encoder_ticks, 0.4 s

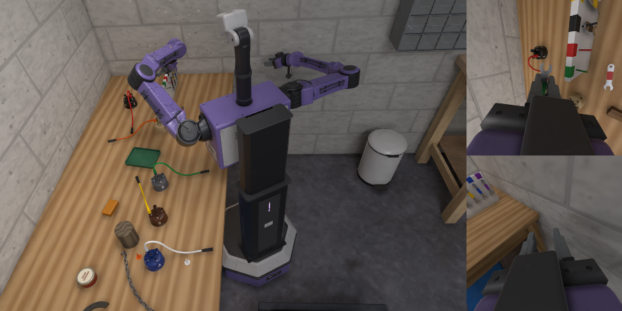R joints 78 101 92 115 -66 -19 -19, 549 -411 154, 85 33 -42, 37 -93 0, 36. L joints 129 22 53 85 -64 -98 41, 638 206 244, 47 47 -74, -51 -54 -67, 14. Torso joints 679. Base. Camera -883 459 1186, 62 -26 -74, -44 -90 -6
2936,3192,3094,3359,1298,1837,1831,36,3516,2296,2656,3013,1321,931,2519,14,679,0,0,2048

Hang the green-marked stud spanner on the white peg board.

2935,3191,3094,3359,1297,1837,1832,36,3515,2176,2665,3009,1384,829,2442,9,679,0,0,2048
